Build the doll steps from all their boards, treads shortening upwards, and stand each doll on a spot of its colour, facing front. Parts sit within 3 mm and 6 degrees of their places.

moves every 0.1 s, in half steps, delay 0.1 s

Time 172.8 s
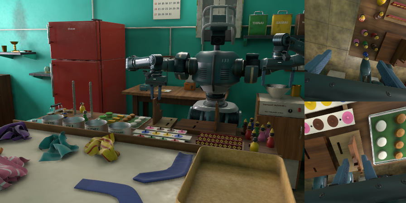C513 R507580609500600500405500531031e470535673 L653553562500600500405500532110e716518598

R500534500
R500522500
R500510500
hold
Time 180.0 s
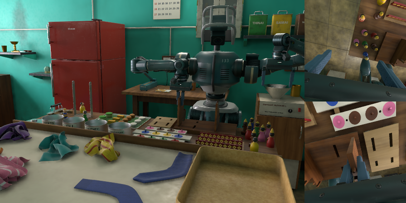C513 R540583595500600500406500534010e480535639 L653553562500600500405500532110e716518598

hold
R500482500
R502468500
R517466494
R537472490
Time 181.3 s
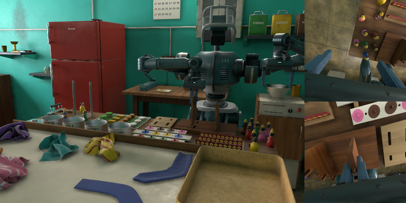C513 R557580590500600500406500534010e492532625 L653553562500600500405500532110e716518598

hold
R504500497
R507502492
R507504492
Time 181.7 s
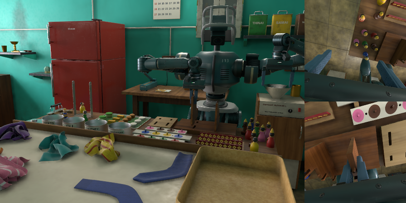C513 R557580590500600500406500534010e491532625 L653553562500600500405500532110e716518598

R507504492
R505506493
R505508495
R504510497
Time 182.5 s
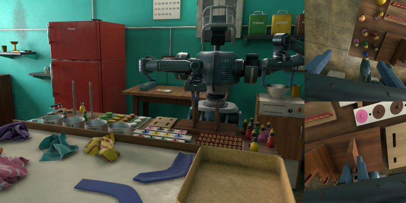C513 R559584588500600500406500534010e493534623 L653553562500600500405500532110e716518598

R500510500
R500510502
R500510502
hold
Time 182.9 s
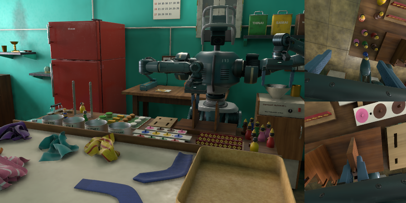C513 R559586588500600500406500534010e493535623 L653553562500600500405500532110e716518598

R500504500
hold
hold
R500500500
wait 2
R500500500500500500500
R500500500500500500518
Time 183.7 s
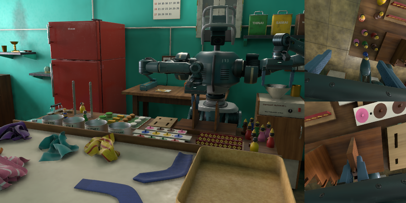C513 R559586588500600500406500534010e493535623 L653553562500600500405500532110e716518598

hold
hold
hold
hold
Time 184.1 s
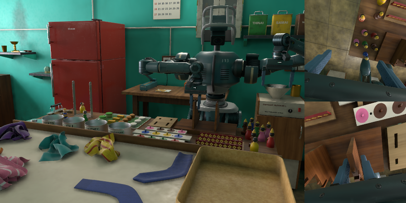C513 R559586588500600500406500534028e493535623 L653553562500600500405500532110e716518598

hold
hold
hold
R495506487500500500540 L487510499500510500460
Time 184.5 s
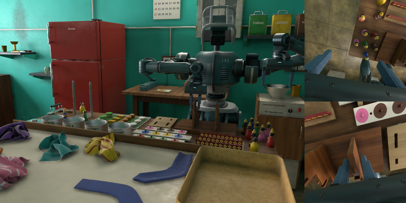C513 R559586588500600500406500534028e493535623 L653553562500600500405500532110e716518598

R488512472500500500540 L474524495500522500460
R478516454500500500540 L455540489500536500460
R468520435500500500536 L438552486500548500460
R454522428 L427562485500556500460
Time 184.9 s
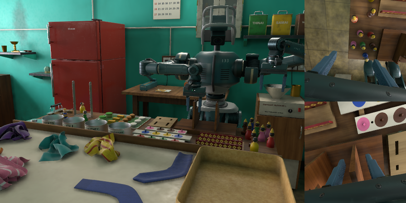C513 R556589580500600500406500534054e494536623 L646559561500600500414500551081e713517595

R440522429 L423566483500562500460
R428524439 L421568484498564500460e441494451
R420524451498500500500 L421566484498562500467e437496452
R413524467 L423566483500562500500e431506451
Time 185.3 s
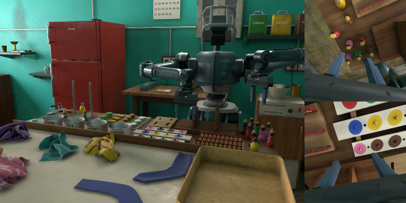C513 R542594565501600501406500534076e494539622 L629574557501600500447500585045e701516584

R410524480 L423568483500562500500e429516454
R412524492 L421568484498562502500e425524456
R420520500 L421566484498562502500e424526461
R442516506 L427562485498560500500e426530467
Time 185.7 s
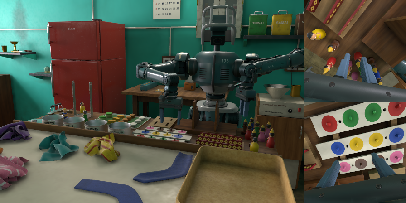C513 R523599562501600500406501534076e489542628 L611589554500600500492500600026e685519573

R462510506 L432558486498556500500e431530474
R482504504 L449544488500542502500e445522483
L468528492500526502500e467516490
L485514497498512500500
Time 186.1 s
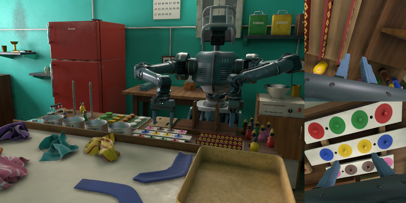C513 R516601563501600500406501534076e486542631 L598600551500600501528499596026e670525567

R500500500 L496504499
hold
hold
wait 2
L484506493
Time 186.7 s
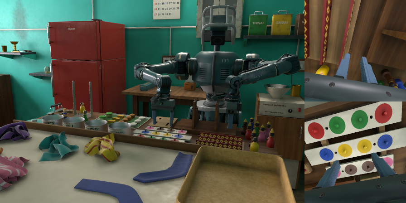C513 R516601563500600500406500534076e486542631 L597601550500600500531500595026e668526567

L467514487500502500500
L451522480502502498500
L446530477502502498500
L460540484
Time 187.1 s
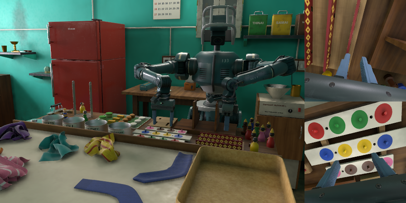C513 R516601563500600500406500534076e486542631 L591604548501600500532500595026e661528565

L482546492500502500500
L495542497
L500530500
L500514500e498500500
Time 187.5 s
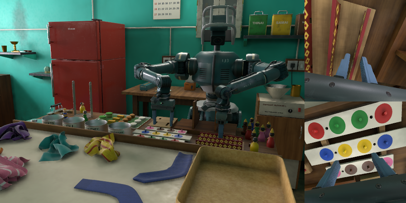C513 R516601563500600500406500534076e486542631 L585613545502600501533499594026e653534565

L500504500
hold
hold
L500500500500500500474
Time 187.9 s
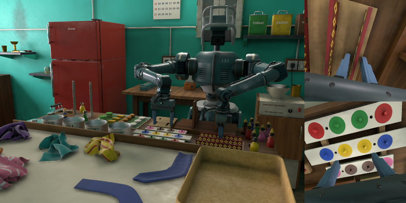C513 R516601563500600500406500534076e486542631 L585615545501600500533499594026e653535565

hold
hold
hold
hold
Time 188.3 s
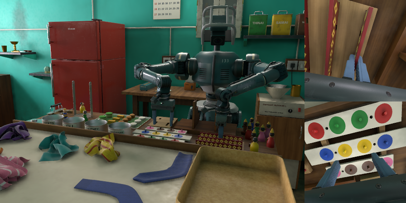C513 R516601563500600500406500534076e486542631 L585615545501600500533499594005e653535565

hold
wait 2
L500486500
L500470500
L501454504
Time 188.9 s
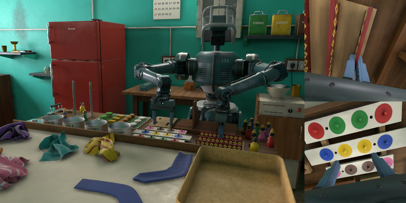C513 R516601563500600500406500534076e486542631 L585613545501600500533499594005e653534565

L501440512
L501424522
L501410533e516446509
L500404541500500500500e515442511
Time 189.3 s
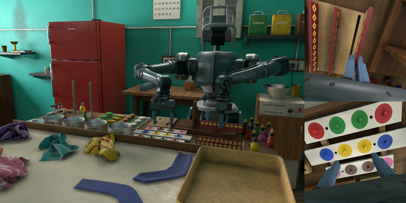C513 R516601563500600500406500534076e486542631 L585598549501600500533499594005e656528565

L502404547e515446513
L503406553e513450514
L502410557e512450516
L500424569500500500500
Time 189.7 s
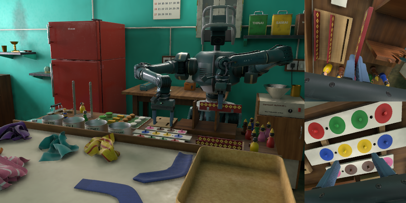C513 R516601562500600500406500534076e486542631 L586577559501600500533500594005e659515568

L501444584
L502472596
L501502602e494478509
L501528600502500502500e485488505
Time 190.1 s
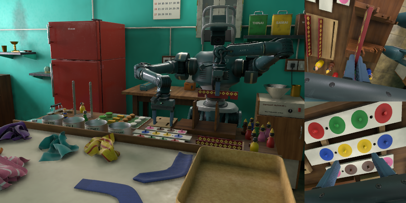C513 R516601563500600500406500534076e486542631 L586567578501600499533500594005e660507571

L500546596e476498501
L500562588
L500572580
L500574567
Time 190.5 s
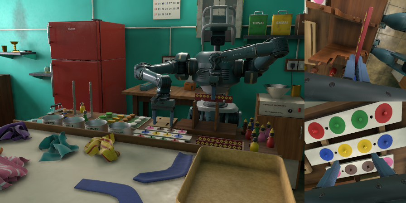C513 R516601563500600500406500534076e486543631 L586579599500600500533500594005e655506572

L500574559
L501556543
L501536526e473508499
L501518512
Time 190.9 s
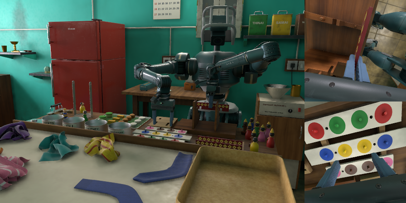C513 R516601563500600500406500534076e486542631 L586592610500600500533500594005e645511570

hold
hold
hold
hold
L496502499
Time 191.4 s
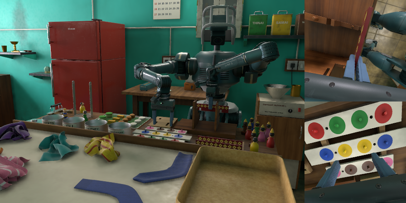C513 R516601563500600500406500534076e486542631 L586594611500600500533500594005e643511570

L492506500
L490508500498500500500
L492508500
L496508499
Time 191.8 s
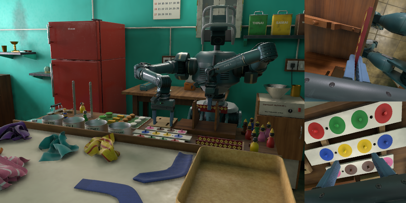C513 R516601563500600500406500534076e486542631 L584595611500600499533501594005e641512571

L496508499
L496510501
L498512500
L500512500
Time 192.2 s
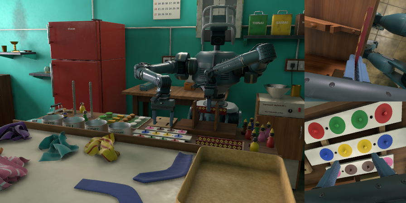C513 R516601563500600500406500534076e486542631 L583597611500600499533501594005e639513570

L502510500
L500510502
L500510500
L500512500
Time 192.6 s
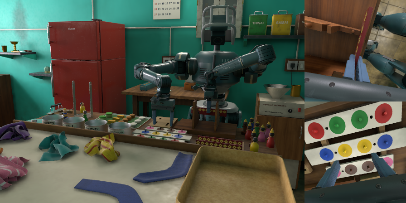C513 R516601563500600500406500534076e486542631 L584600611500600499533501594005e639514570

L500512500
L500512500
L500510500
L500510500
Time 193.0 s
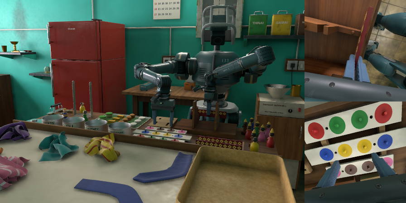C513 R516601563500600500406500534076e486542631 L584602611500600499533501594005e638516570

L500510500
L500512500
L500512500
L500510500
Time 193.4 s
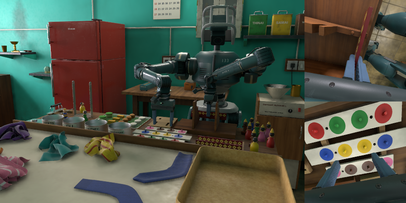C513 R516601563500600500406500534076e486542631 L584605611500600499533501594005e637517570

L500510500
L500512500
L498512500
L500510500
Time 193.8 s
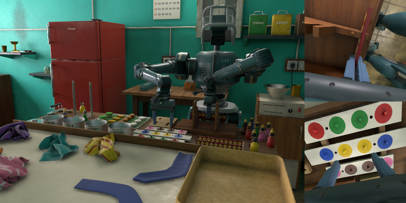C513 R516601563500600500406500534076e486542631 L584608611500600499533501594005e636519569

L500506500
L500500500
hold
hold
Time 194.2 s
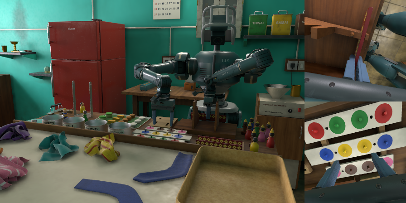C513 R516601563500600500406500534076e486542631 L583608611500600499533501594005e636520569

hold
hold
hold
L500500500500500500515
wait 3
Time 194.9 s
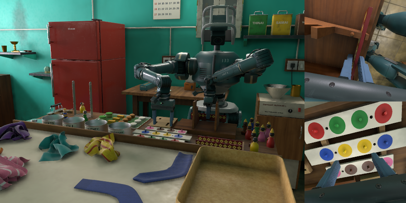C513 R516601563500600500406500534076e486542631 L583608611500600499533501594019e636520569

hold
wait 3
R496510491 L500484498500500500506
R492522481 L502462498
R493536485 L501436494
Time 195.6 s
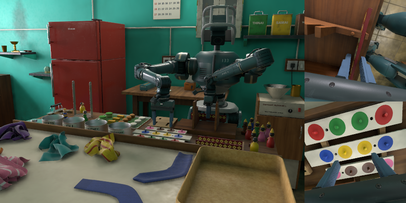C513 R515603561501600500406501534076e486543631 L583605611500600499533501594025e636519569

R496542493 L501418485
R497536496498502500500 L504410471
R500526498 L506408452
R500512500 L507416437e561468508
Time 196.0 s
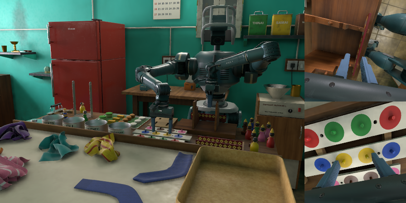C513 R514611559500600499406501535076e488546629 L584587606500600499533501594026e645511570

L509426427
L509440416
R500500500500500500460 L511454406
R500500500500500500460 L511472398
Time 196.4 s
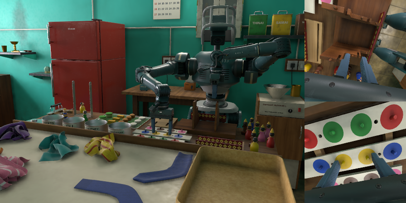C513 R514612560500600499406501535076e488547629 L586572589500600500533500594026e657507571

R500500500500500500460 L511488396e524512497
R500500500500500500460 L509512398e515516495
R500500500500500500490 L510532400e508526490
R500500498500500500490 L510554410
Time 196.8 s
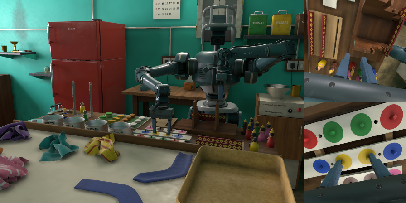C513 R514612560500600499406501535065e488547630 L589571566500600500533500594026e663510571

R500500500500500500490 L507568419
L508576423
R500500500 L507576427
L506574431
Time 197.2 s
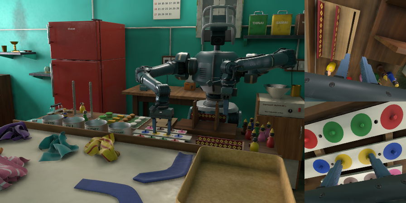C513 R514612560500600499406501535065e488547630 L591586548500600500533500594026e663519567

L505568438e482534492
L504552452
L502534469
L501518485
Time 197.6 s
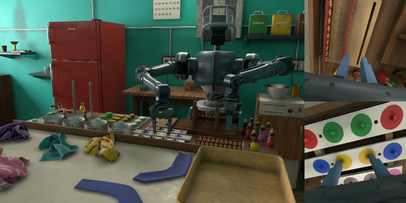C513 R514612559500600499406501535065e488547630 L592599536501600500533500594026e660527565

hold
hold
hold
hold
R500486500
